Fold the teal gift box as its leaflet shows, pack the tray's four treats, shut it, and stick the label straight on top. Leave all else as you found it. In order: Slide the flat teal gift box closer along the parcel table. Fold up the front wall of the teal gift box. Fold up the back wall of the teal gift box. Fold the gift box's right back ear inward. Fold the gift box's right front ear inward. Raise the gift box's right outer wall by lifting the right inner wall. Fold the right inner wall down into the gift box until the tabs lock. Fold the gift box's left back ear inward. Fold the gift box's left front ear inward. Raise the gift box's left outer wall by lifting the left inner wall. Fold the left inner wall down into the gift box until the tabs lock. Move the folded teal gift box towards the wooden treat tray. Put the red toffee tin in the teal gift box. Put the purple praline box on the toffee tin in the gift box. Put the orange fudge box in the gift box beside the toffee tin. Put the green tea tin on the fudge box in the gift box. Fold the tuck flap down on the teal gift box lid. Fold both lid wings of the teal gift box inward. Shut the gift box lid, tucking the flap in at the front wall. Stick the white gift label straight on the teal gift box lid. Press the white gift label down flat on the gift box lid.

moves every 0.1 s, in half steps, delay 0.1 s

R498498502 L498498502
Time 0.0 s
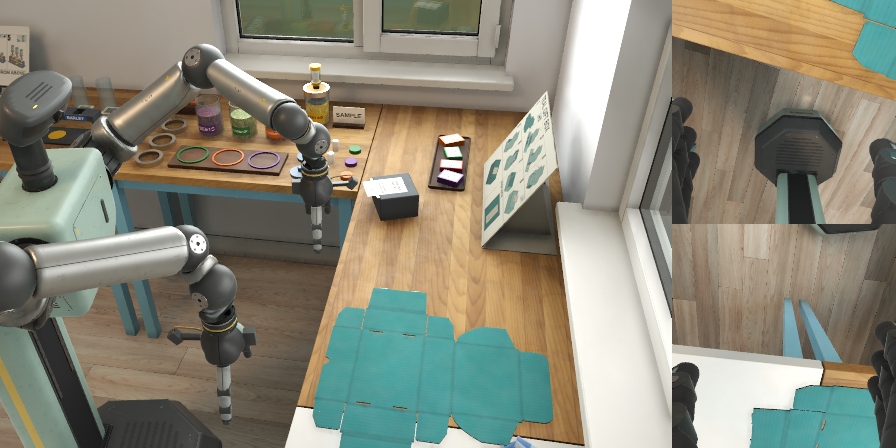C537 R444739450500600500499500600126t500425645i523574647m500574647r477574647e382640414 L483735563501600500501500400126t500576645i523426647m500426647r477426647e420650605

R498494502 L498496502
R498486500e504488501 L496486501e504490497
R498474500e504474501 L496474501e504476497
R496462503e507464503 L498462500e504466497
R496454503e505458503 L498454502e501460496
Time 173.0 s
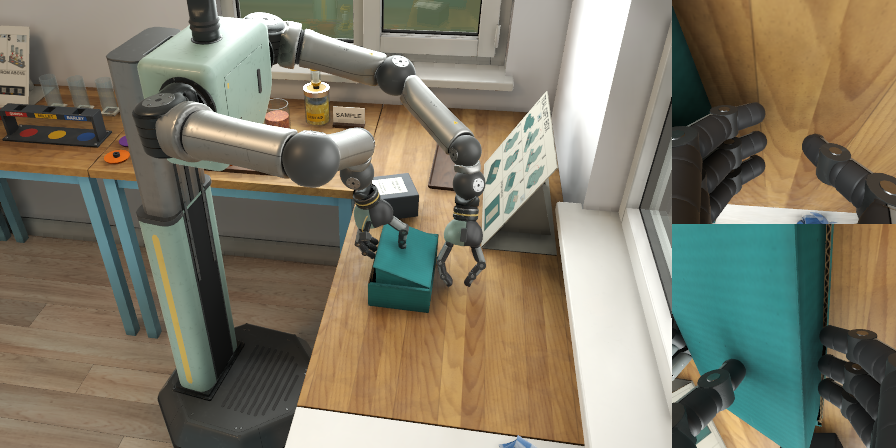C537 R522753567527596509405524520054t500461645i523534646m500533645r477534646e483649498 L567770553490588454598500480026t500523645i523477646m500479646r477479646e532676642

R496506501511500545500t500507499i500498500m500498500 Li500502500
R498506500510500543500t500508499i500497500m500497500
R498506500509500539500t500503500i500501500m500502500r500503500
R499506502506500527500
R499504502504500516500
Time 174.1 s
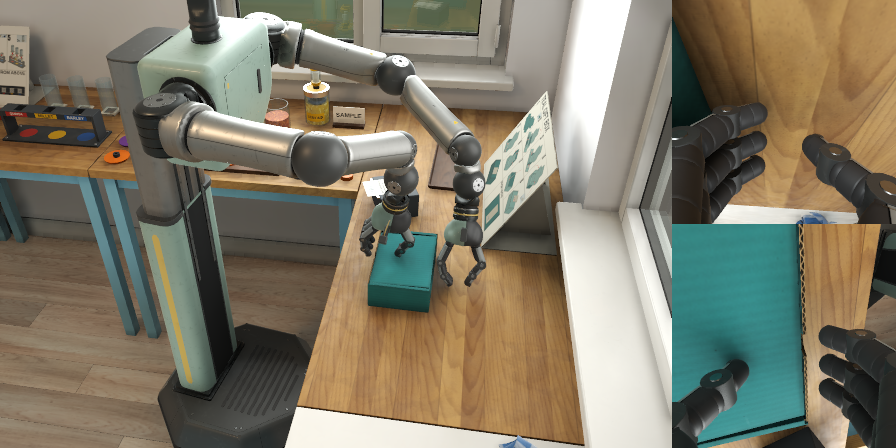C537 R521756567487598517404483520053t500464645i523534646m500534646r477534646e487652503 L567770553490588454598500480026t500523645i523479647m500479646r477479646e532676642

R498426519508534508500t500508500i500492500m500492500r500492500 L510480498
R499426529511556512500t500511500i500489500m500489500r500489500 L508482498
R496448536514572515500t500501500i500499500m500499500r500499500 L500488502500502500500t500502500i500498500m500497500r500498500
R493466541517580519500t500507499i500497500m500497500r500497500 L500474508t500506500i500494500m500494500r500494500
R492476545520578516500t500501500r500498500 L503450514t500509500i500491500m500491500r500491500
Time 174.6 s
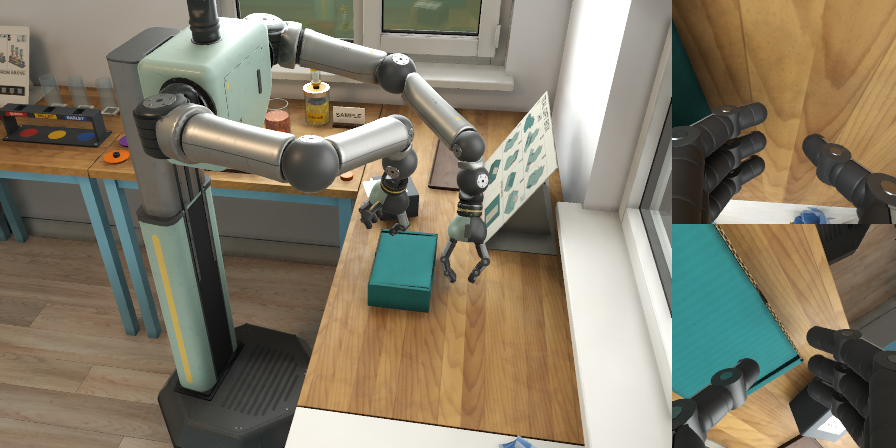C537 R521741574489594532425471559037t500472645i523526646m500527646r477526647e483651497 L569766553490588454598500479028t500524645i523478647m500478646r477478646e532674641

R484482555526578514500t500504500i500495500m500495500r500495500e465552455 L504438518t500511500i500489500m500489500r500489500
R477490561533576511500t500504500 L501438520500498500500t500509500m500491500r500491500
R468502571542572504500i500498500m500498500 L500438525502496500500
R459512580549568499500t500510497i500495499m500495499r500495499 L495444532506496499500
R452516585554566493500t500501500i500499500m500499500r500499500 L495448538508494498500r500499500
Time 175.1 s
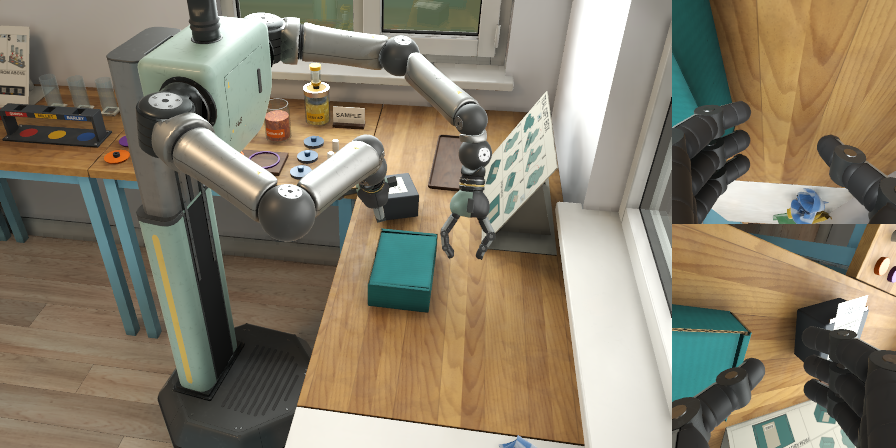C537 R515739592512579560481442579028t500477644i523522646m500523646r477522647e472668484 L570750558492589455598500482051t500535645i523467647m500466646r477466646e534666650

R449520590555562491500t500504499i500497499m500498499r500497499 L492454543508492498500i500499500e506464534
R452518583550556492500t500497502i500501501m500501501r500501501 L490464544510492498500
R457518572543550492500e415634530 L489470540510492498500
R463520568541546490500 L488476538510492498500
R469526569539544491500r500501500 L488476538508492498500
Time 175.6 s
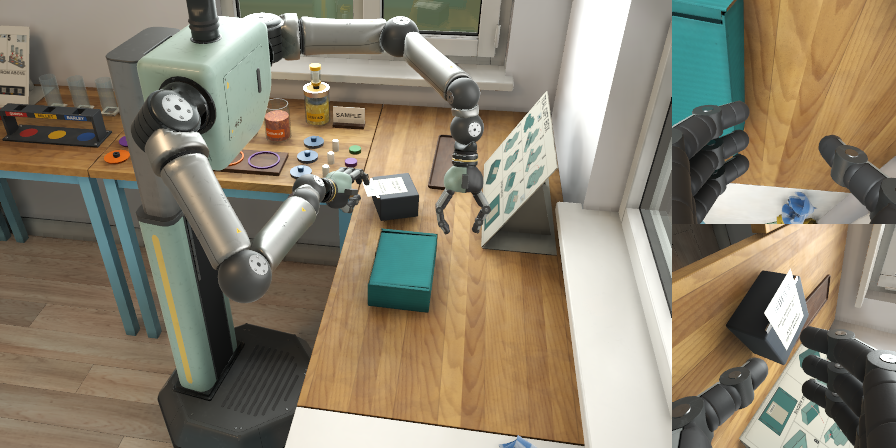C537 R504742616555542572514410542026t500478645i523521647m500522647r477521647e445710487 L568740570497593463599499490052t500536645i523466647m500466646r477466646e535657661

R470534573537544493500 L489474540508490498500
R485550567529538493500 L488472544510490498500
R510572559517524494500 L487470548511490495500
R523566544509512496500e498532568 L487468550513488495500
R513532520 L489468550514488497500
